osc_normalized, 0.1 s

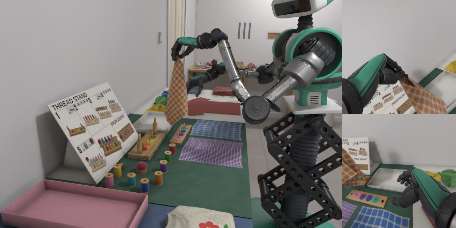R 542 -127 163, 16 66 -74, 99 -11 11, 52, tips 15 14 124, 21 80 126, 4 81 126, -13 80 122, -28 83 109. L 578 99 375, 56 -19 -81, -77 25 -59, 0, tips 17 -46 124, 22 -56 127, 4 -46 125, -13 -47 122, -27 -49 109. Base. Camera 331 1307 496, 21 -93 -30, -97 -22 1

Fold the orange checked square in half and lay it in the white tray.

[-0.031, 0.050, -0.007, 0.040, 0.018, 0.011, -0.08, 0.000, 0.000, 0.000, 0.000, 0.000, 0.000, 0.000, 0.000, 0.000, 0.000, 0.000, 0.000, 0.000, 0.000, 0.000, -0.044, 0.026, 0.002, -0.003, 0.001, -0.005, 1.00, 0.000, 0.000, 0.000, 0.000, 0.000, 0.000, 0.000, 0.000, 0.000, 0.000, 0.000, 0.000, 0.000, 0.000, 0.000, 0.000, 0.000, 0.000]
